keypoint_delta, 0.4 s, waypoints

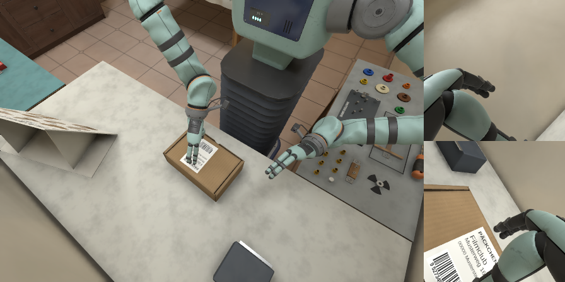R -56 562 293, -2 100 -3, -27 -4 -96, 81, tips 13 -9 104, 18 88 105, 3 88 106. L 157 501 189, -66 58 -48, 46 82 34, 81, tips 13 9 104, 18 -87 105, 3 -88 105. Base. Camera 684, -2 87 49, 100 2 0

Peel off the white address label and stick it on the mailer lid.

R453459548488498507517502501t500500500i500500500m500500500 L501499502499501499499501499t500500500i500500500m500500501 B500500500
